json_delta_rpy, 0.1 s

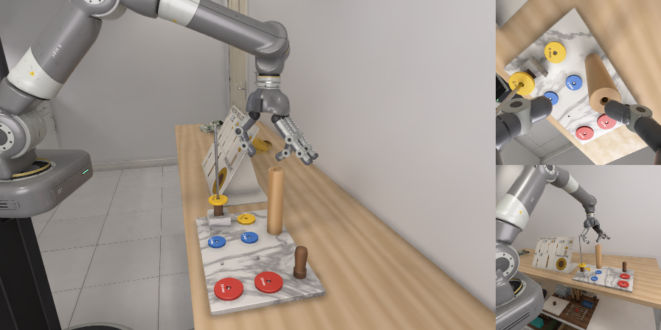R 675 75 237, -3 -6 -100, 91 -42 0, 57, tips 0 -41 164, 30 122 159, 0 40 167, -30 124 158. Camera 649 -740 516, -2 93 -35, 100 2 0

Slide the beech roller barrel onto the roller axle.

{"arm": {"position": {"x": 8.0, "y": -6.7, "z": -3.0}, "rotation": {"roll": 0.7, "pitch": -0.4, "yaw": -1.5}, "grip": 0.37}}
